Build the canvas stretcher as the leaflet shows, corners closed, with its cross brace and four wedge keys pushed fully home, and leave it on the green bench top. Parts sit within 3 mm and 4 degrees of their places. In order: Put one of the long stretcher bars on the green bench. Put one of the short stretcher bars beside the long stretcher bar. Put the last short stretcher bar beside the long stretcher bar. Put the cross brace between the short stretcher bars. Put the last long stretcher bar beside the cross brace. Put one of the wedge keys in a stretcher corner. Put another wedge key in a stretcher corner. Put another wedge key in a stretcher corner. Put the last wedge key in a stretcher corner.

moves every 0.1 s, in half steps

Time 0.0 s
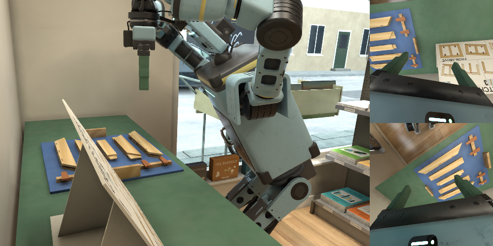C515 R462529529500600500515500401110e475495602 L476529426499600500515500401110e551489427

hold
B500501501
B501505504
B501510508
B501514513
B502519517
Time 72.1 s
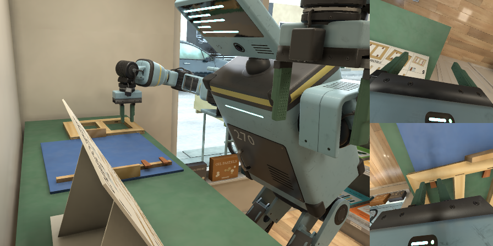C515 R441586558499600502411500454028e495547611 L543529341500600499551500414110e612489369

R553500396
R552502394498500499500
R553504392
R555504393
R556504391e428482438 Le498500499
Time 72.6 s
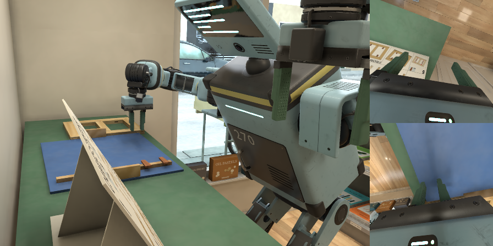C515 R455586532499600501411500454028e480545601 L543529341500600499551500414110e612489369

R555502393498498499500
R554502395
R556504391
R553502392e430480388
R553502392498500499500e437478379
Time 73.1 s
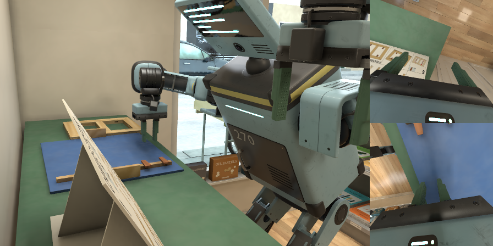C515 R472587500499600501412500453028e459539575 L543528341500600499551500414110e612489369

R553504392e449482371
R554504395e464484369
R549502403e475484382
R541502420498500499500
R529500443
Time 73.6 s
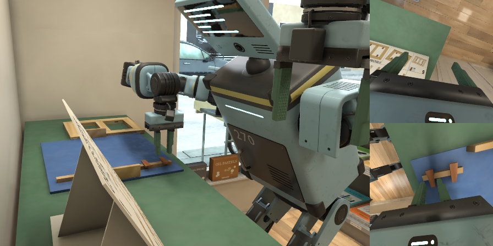C515 R486588474500600501412500453028e451535542 L543529341500600499551500414110e612489369

R517500464
R508500484
hold
hold
R500506500
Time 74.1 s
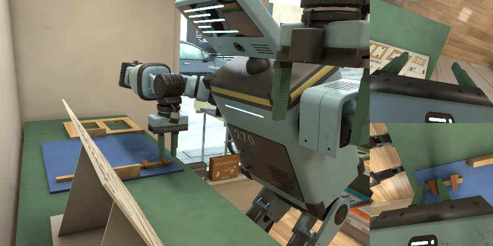C515 R488588469500600501412500453028e451535536 L543529341500600499551500414110e612489369

R500514500
R498522499
R497526501
R499522502
R500514500
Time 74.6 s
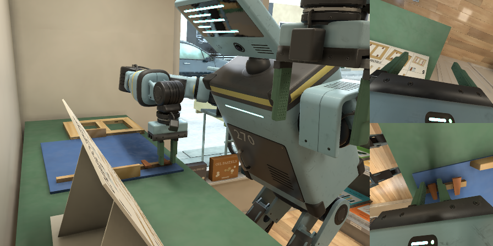C515 R488594469500600501412500453028e450538536 L543529341500600499551500414110e612489369

R500506500
R500502500
R500500500498500499471
hold
hold
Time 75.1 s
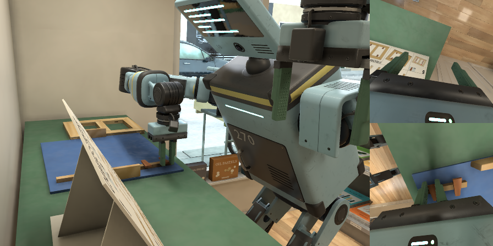C515 R488594469500600500412500453019e450539536 L543529341499600499551500414110e612489369

hold
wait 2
R498492503500500500509
R495484509
R486480527
R476480548500500500509
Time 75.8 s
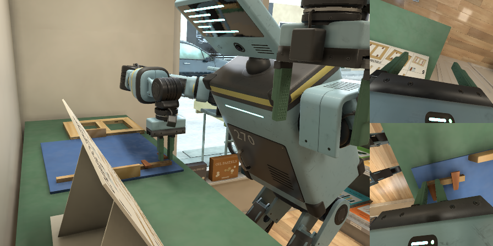C515 R486591473500600500412500453019e450538540 L543529341499600499551500414110e612489369

R462484575e512494596
R450490599e524500624
R444496609e539510637
R441500614
R442500617
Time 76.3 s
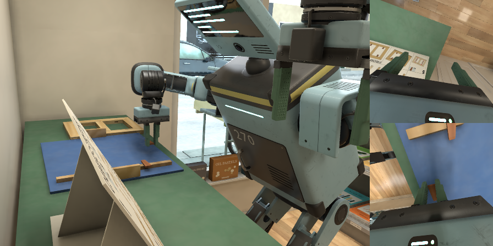C515 R473589497501600499412500453019e459539574 L543529341499600499551500414110e612490369

R442502617
R440502616
R440500616
R439500617
R440500616
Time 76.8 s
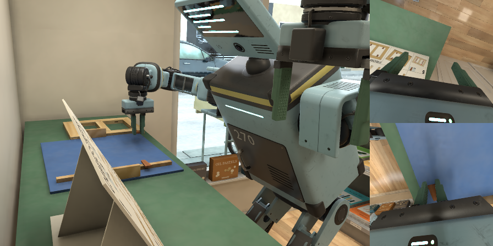C515 R455589532501600499412500453019e481545602 L543529341499600499551500414110e612490369

R440502616500502500500
R440502616
R440500616e546510528
R438500615e534512518
R438502615e522506513
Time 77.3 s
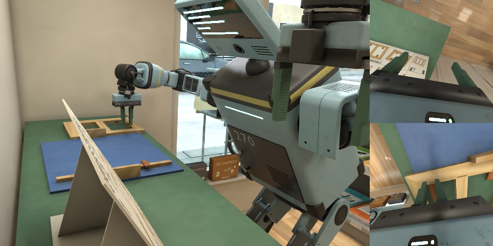C515 R438589564501600498411500454019e497547612 L543529341500600499551500414110e612490369

R440502611e512500507
R449510597e505500503
R457518579e498500499
R469522551e494500499
R481526528e497500498
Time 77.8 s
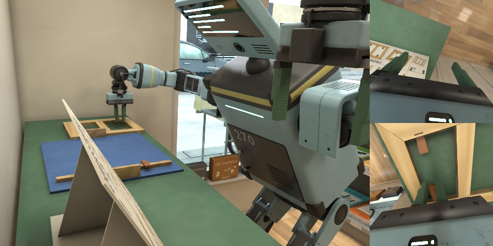C515 R427593585501600499411500454019e498548613 L543529341499600499551500414110e612490369

R491524511e496500500
R497516501500500500500e497502501
R498508499
hold
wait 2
R500502500
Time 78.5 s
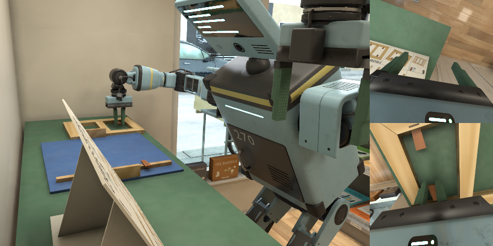C515 R426597586501600499411500454019e498548613 L543529341499600499551500414110e612490369

R500504500
R500504504
R498504508
R495502509
R494500510
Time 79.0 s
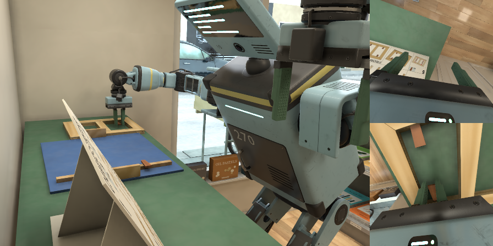C515 R425597588501600499411500454019e498548613 L543529341499600499551500414110e612490369

R491500515
R490500520
R491500518
R494500515
R495500509
